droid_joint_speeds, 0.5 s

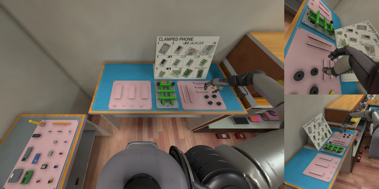R joints 125 74 31 66 -31 -63 -87, 464 -446 84, 0 1 -100, 59 81 1, 34, tips 12 16 105, 20 62 106, 5 62 105, -8 34 56. Torso joints 831. Base. Head 0 59. Camera 118 -3 603, 52 0 -86, 0 -100 0

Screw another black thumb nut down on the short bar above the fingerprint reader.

[-0.44, -0.10, 0.08, -0.21, 0.33, 0.06, -0.34, 0.58, 0.000, 0.000, 0.000, 0.000, 0.000, 0.000, 0.000, 0.000, 0.000, 0.000, 0.000, 0.000, 0.000, 0.000, 0.000, 0.000, 0.00, 0.00]
